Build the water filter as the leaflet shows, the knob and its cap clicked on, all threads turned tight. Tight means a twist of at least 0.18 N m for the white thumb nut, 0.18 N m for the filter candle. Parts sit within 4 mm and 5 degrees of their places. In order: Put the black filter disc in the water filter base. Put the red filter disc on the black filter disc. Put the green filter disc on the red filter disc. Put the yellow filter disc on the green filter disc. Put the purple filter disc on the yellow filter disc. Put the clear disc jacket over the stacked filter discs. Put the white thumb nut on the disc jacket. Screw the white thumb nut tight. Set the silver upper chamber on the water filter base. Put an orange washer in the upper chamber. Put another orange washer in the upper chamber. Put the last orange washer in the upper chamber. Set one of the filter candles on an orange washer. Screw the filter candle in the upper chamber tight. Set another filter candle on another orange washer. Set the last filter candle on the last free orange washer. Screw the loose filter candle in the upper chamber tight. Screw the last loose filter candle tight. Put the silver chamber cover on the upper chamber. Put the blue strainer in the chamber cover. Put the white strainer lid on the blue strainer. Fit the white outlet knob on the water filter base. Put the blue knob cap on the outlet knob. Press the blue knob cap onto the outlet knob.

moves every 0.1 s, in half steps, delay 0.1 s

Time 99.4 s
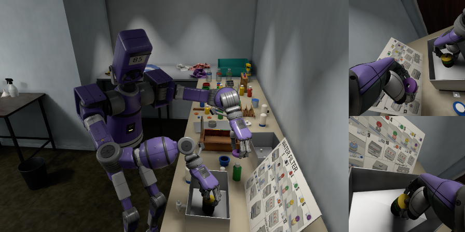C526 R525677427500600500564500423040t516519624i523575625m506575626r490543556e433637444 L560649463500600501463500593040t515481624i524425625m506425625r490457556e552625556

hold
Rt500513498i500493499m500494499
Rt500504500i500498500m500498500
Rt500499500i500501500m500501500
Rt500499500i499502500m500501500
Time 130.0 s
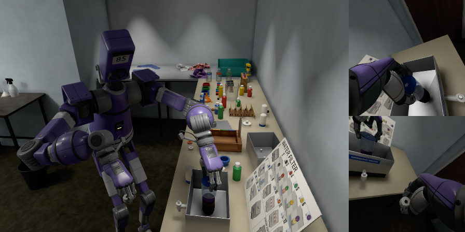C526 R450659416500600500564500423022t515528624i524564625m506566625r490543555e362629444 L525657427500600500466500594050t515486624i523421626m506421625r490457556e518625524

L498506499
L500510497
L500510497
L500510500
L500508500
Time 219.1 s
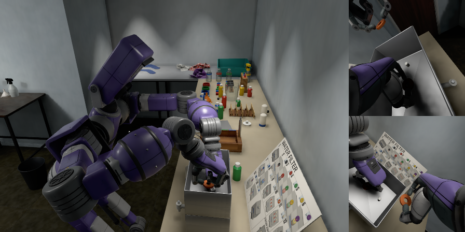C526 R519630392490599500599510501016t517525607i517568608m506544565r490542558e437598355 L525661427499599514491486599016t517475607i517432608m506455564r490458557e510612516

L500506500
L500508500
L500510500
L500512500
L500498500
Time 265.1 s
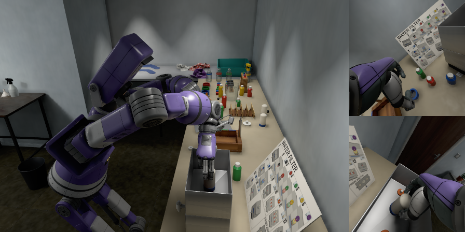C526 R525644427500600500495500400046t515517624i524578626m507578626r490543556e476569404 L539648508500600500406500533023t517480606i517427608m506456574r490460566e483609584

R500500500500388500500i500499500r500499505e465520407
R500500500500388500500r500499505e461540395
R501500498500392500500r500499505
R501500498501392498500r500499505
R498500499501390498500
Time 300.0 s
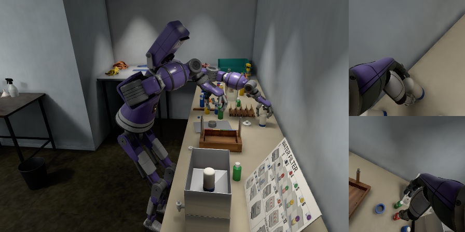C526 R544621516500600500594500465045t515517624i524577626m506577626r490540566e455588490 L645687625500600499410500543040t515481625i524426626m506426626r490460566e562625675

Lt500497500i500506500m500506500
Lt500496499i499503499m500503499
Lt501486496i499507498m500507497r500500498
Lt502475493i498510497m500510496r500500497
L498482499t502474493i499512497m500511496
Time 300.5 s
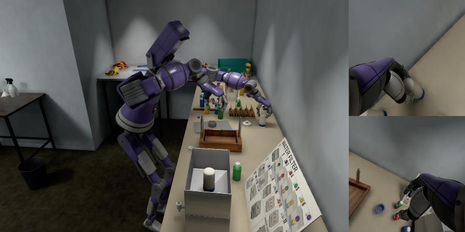C526 R544621516500600500594500465045t515517624i524577626m506577626r490540566e455588490 L645688625500600499410500543035t515479624i524428625m506429625r490460564e562625675

L497446498t502474493i499514497m500513496r500500497
L477418494r500500497
L443408484500504500500i498514497
L417414479502506501500r500500497
L405418475502508501500e478462553
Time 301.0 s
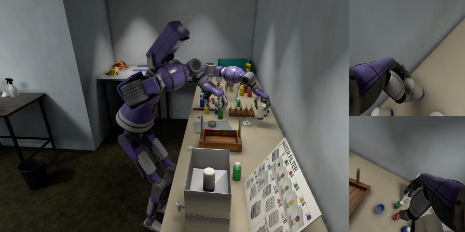C526 R544621517500600500594500465045t515517624i524577626m506577626r490540566e455588490 L635669622501600500411501545035t515479624i524429625m507429625r490460560e559618685

L399420473502508501500e477464547
L399426473502508501500i498513497m499512496r500499498e479470537
L414436479499506502500
L432450482500506503500
L459472489t503474493r500499499
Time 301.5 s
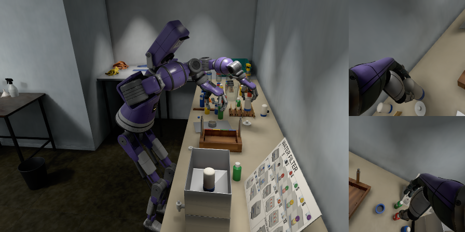C526 R544621517500600500594500465045t515517624i524577626m506577626r490540566e455588490 L611650616501600501413501550034t515479624i524429625m506429625r490459557e554611694

L482486495
L496496499499500502500
Lr500499499
hold
B500501503
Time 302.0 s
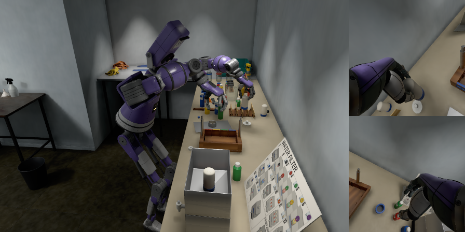C526 R544621517500600500594500465045t515517624i524577626m506577626r490540566e455588490 L609649615500600500414500551034t515479624i524429626m506429625r490457556e554610694

B499503511
B497506524
B495509537
B493512549
B492515558
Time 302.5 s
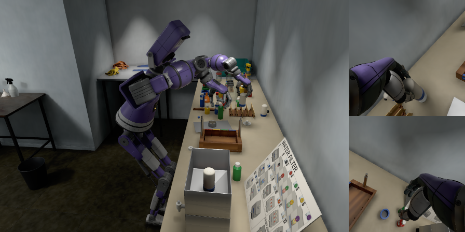C526 R554621530500600500597500475045t515517624i524577626m506577626r490540566e467588495 L608649635500600501409500541034t515479624i524429626m506429625r490457556e545610708

B492517566
B491518571
B490519576
B489519577
B489519576
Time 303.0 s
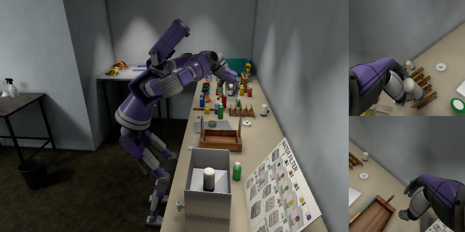C526 R571621572500600500600500502045t515517624i524577626m506577626r490540566e498588515 L596649687500600500401500515034t515479624i524429626m506429625r490457556e515610741

B490518573
B491517569
B493515560
B494513550
B495510541
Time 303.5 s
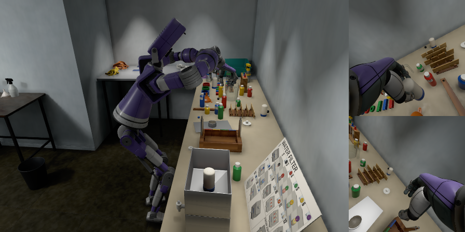C526 R577621611500600500597500526045t515517624i524577626m506577626r490540566e519588538 L573649729500600500400500491034t515479624i524429626m506429625r490457556e483610762

B496507529
B498504516
B500502508
B502502510
B505503522
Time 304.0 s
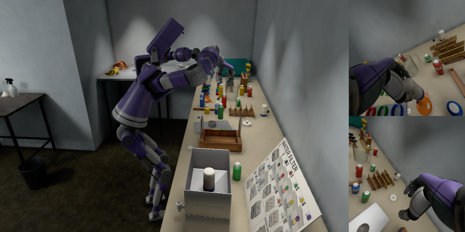C526 R578621622500600500595500532045t515517624i524577626m506577626r490540566e525588545 L566649739500600500401500485034t515479624i524429626m506429625r490457556e473610766

B508506536
B510508549
B512510558
B513512565
B514513572
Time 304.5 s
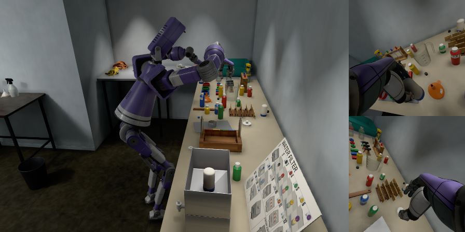C526 R583621652500600500587500549045t515517624i524577626m506577626r490540566e545588567 L549649766500600500406500466034t515479624i524429626m506429625r490457556e453610775

B515513576
B515513577
B515513575
B514513572
B513512567
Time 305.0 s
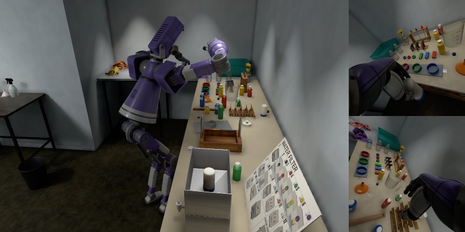C526 R580621700500600500570500572045t515517624i524577626m506577626r490540566e567588608 L516649799500600500419500441034t515479624i524429626m506429625r490457556e421610781

B512510558
B510508549
B507506538
B505504525
B503502512
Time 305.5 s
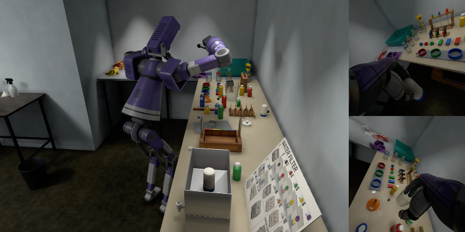C526 R571621727500600500557500582045t515517624i524577626m506577626r490540566e575588634 L491649814500600500430500429034t515479624i524429626m506429625r490457556e401610780

hold
hold
hold
hold
hold
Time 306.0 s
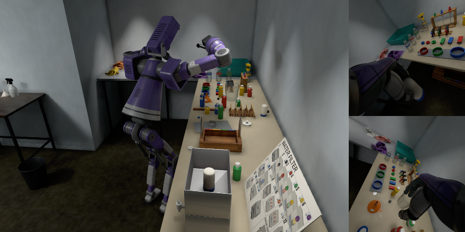C526 R571621727500600500556500583045t515517624i524577626m506577626r490540566e575588635 L491649814500600500430500428034t515479624i524429626m506429625r490457556e401610780

hold
hold
R527514479500504500500t500499500i500501500m500501500
R555528460500508500500t500494500i500506500m500506500
R576540443500510500500
R590548434500512500500i500505500
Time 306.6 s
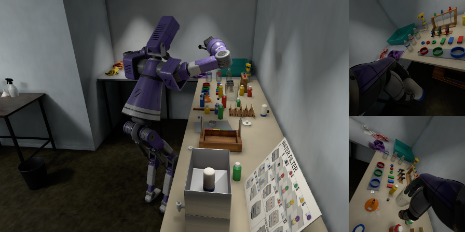C526 R578625722500600500559500581051t515514624i524580626m507580626r490540566e575594627 L491649815500600500430500428034t515479624i524429626m506429625r490457556e401610780

R595550430500514500500
R596552428500514500500
R595550430500514500500
R596550428498514499500
R595550430498514499500
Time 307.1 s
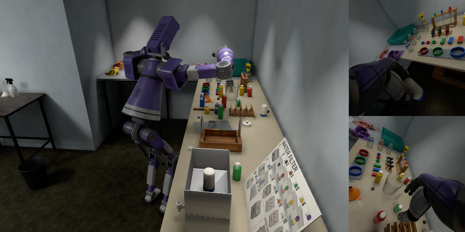C526 R605639703499600500569500572057t515511624i524583626m507583626r490540566e572605612 L491649815500600500430500428034t515479624i524429626m506429625r490457556e401610780

R595550430501514498500
R594550432501514498500
R596550428500516500500
R596550428500516500500
R595552430498514499500e505500503
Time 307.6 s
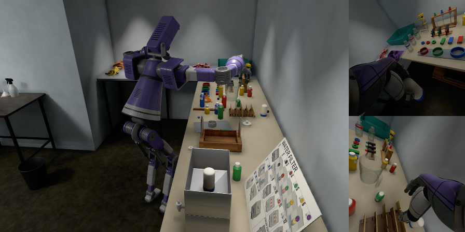C526 R631653684499600500578500562057t515511624i524583626m507583626r490540566e570610607 L491649815500600500430500428034t515479624i524429626m506429625r490457556e401610780

R594550432500514497500e510498514
R597550431500514497500e514498525
R592552435500514500500e517504539 Li498514496m500511497
R583550444501512498500e521506547
R551554465500508497500
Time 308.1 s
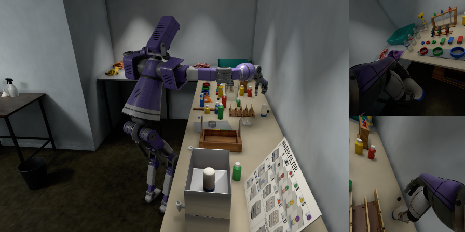C526 R656667666499600500585501552057t515511624i524583626m506583626r490540566e574610615 L491649815500600500430500428034t515479624i524429625m506429625r490457556e401610780

R522554486
R504536498
R500512503
hold
hold
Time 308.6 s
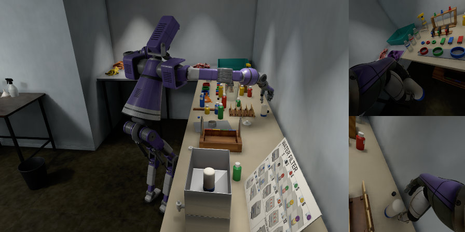C526 R661676663500600500587500550057t515511624i524583626m506583626r490540566e575612618 L491649815500600500430500428034t515479624i524429625m506429625r490457556e401610780

hold
hold
R499524502
R498550503502498501500
R499558502
R500550500
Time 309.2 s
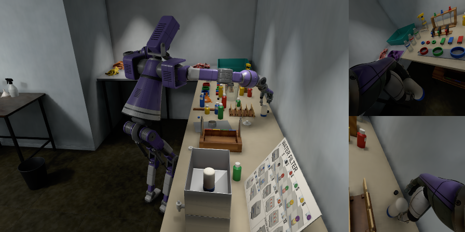C526 R660684663500600500586500551057t515511624i524583626m506583626r490540566e575615621 L491649815500600500430500428034t515479624i524429625m506429625r490457556e401610780

R498530499
hold
hold
hold
hold
Rt500504500i500498500m500497500 L504476481500504500500
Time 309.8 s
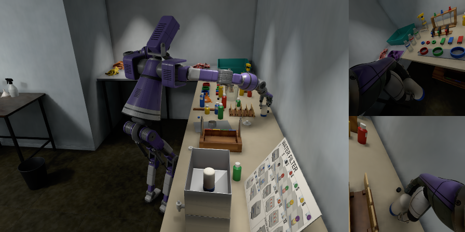C526 R660688663500600501586500551057t515511624i524583626m506583626r490540566e576616621 L491649815500600500430500428034t515479624i524429625m506429625r490457556e401610780

Rt500510500i500492500m500491500 L506452460500508500500
Rt500513500i500488500m500488500 L510430444500512500500
Rt500511500i500488500m500488500 L513422436500516500500
Rt501503499i500498499m500498499 L513418433500516500500
Rt501510498i499496499m500495498r500500498 L512422438500514500500
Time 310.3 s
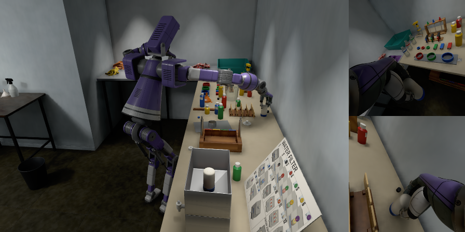C526 R660687663500600501586500551037t515521625i524573626m507573626r490540566e576616621 L493633802500600501423500436034t515479624i524429625m506429625r490457556e402604780

Rt502521495i499492498m499492496r500500497 L508438450498512499500
Rt502525493i499489497m499488496 L505456465497508500500
Rr500500497 L503478482499504502500
Rt502524493i498487497m500486496r500500497 L502492494
Le497494500
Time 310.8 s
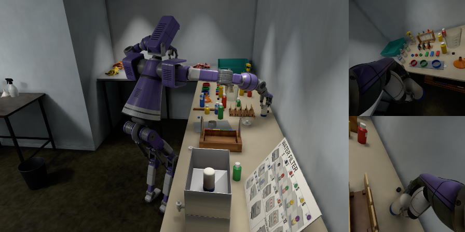C526 R660688663500600501586500551034t515523624i524573625m506573625r490540562e576616621 L495621792500600500419500442034t515479624i524429625m506429625r490457556e405601780

R500494500r500500497
R500464500
R498430503
R483406517500496500500t501524493m500487496r500501498
R465400536500488500500
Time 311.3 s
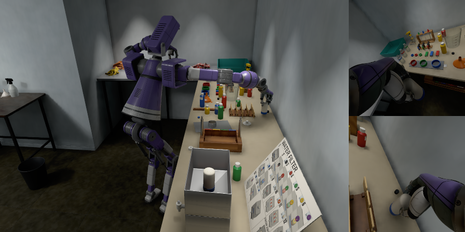C526 R660678664500600501586500551034t515523624i523573625m506572625r490540559e574612617 L495621792500600500419500442034t515479624i524429625m506429625r490457556e405600780

R443412558500482500500
R427428573499476502500r500501499
R421438581499474502500e496482488
R420440583500474500500e499484494
R418440582500474500500r500501499e502486504
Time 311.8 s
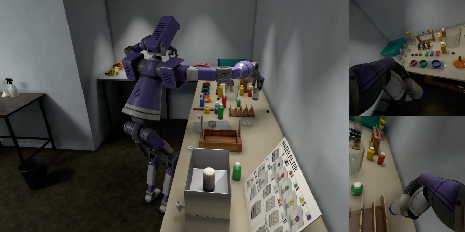C526 R643656681500600500575500566034t514523624i523573625m506572625r490542557e572607612 L495621792500600500419500442034t515479624i524429625m506429625r490457556e405600780

R416440582500472503500e504484515
R419440580500472503500e506478523
R417440584499472502500e509476529
R418440582500474500500e510474534
R417438584502474501500e510466541
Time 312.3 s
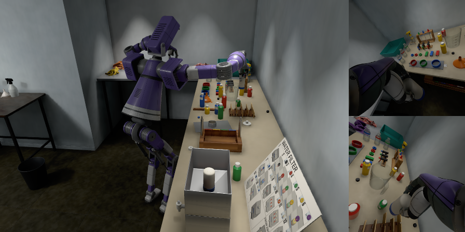C526 R620641703500600499556500583034t514523624i523573625m506572625r490543556e574602618 L495621792500600500419500442034t515479624i524429625m506429625r490457556e405600780

R418440582500474503500
R421440581500474500500
R421440581500474500500
R419438580502474501500
R422442577502474501500e500460563
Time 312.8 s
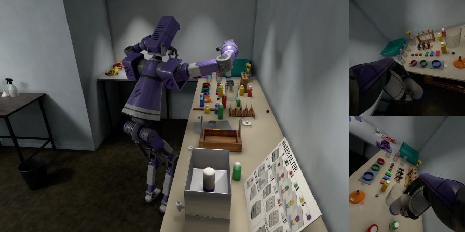C526 R598624725500600499535501594034t514523624i523573625m506572625r490543556e576593633 L495621792500600500419500442034t515479624i524429625m506429625r490457556e405600780

R428446572500476500500e496460565
R443458558500482500500e494468554
R457468543500486500500
R480482522
hold
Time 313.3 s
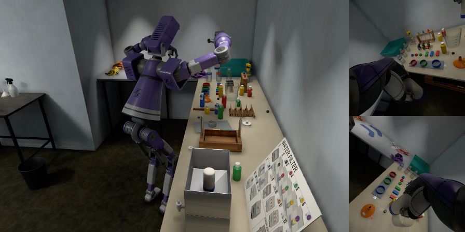C526 R583613741500600499517501599034t514523624i523573625m506572625r490543556e575585646 L495621792500600500419500442034t515479624i524429625m506429625r490457556e405600780

R501500498502500501500
hold
hold
B496498497
B489494491
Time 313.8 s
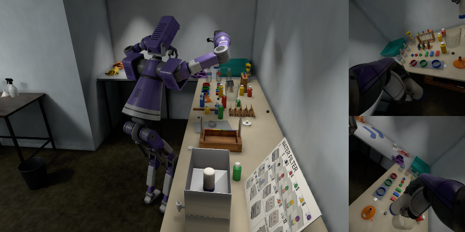C526 R582613741500600500517500599034t514523624i523573625m506572625r490543556e574585645 L495621792500600500419500442034t515479624i524429625m506429625r490457556e405600780

B480489485
B472485479
B464481473
B458478468
B452476464
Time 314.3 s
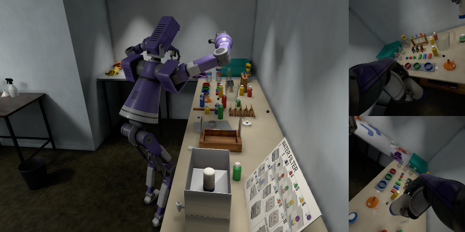C526 R585613715500600500524500597034t514523624i523573625m506572625r490543556e569585617 L501622773500600500415500448034t515479624i524429625m506429625r490457556e411600766

B447473460
B444472457
B441470455
B439470454
B437469452
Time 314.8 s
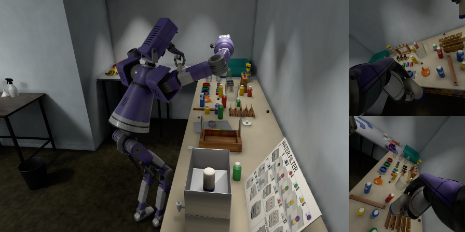C526 R583613662500600500539500592034t514523624i523573625m506572625r490543556e550585565 L509622732500600500407500462034t515479624i524429625m506429625r490457556e419600738

B437469452
B440470454
B443471457
B446473460
L500500503 B450475463
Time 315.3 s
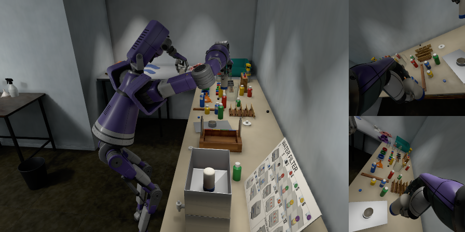C526 R571613604500600500555500584034t514523624i523573625m506572625r490543556e523585516 L510621686500600500402500479034t515479624i524429625m506429625r490457556e423600708

B456477466
B464481472
B471485477
B478489483
B486492489
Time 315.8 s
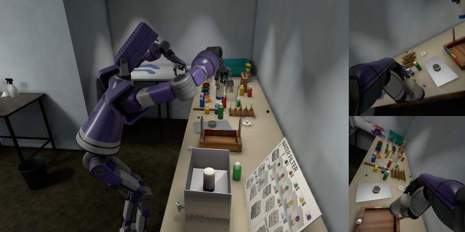C526 R558613569500600500564500577034t514523624i523572625m506572625r490543556e503585489 L507621657500600500401500490034t515479624i524429625m506429625r490457556e423600691

hold
B499498498
B501497498
B500493496
B500490494
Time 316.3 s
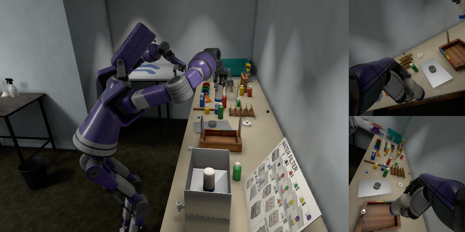C526 R557613564500600500565500576034t514523624i523573625m506572625r490543556e501585485 L508622653500600500400500491034t515479624i524429625m506429625r490457556e424600688

B500487491
B500484489
B500481487
B500479486
B500476485
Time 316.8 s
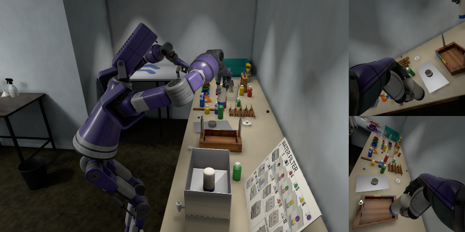C526 R559613550500600500568500573034t514523624i523573625m506572625r490543556e501585473 L514622641500600500400500495034t515479624i524429625m506429625r490457556e432600678

B499474483
B499472481
B500470480
B500468479
B500466477
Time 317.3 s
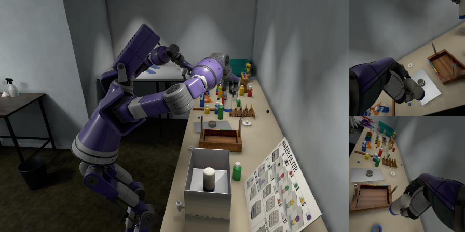C526 R563613525500600500573500569034t514523624i523573625m506572625r490543556e499585451 L523621619500600500400500502034t515479624i524429625m506429625r490457556e446600661

B500465477
B500463476
B500462475
B499462475
B499461474
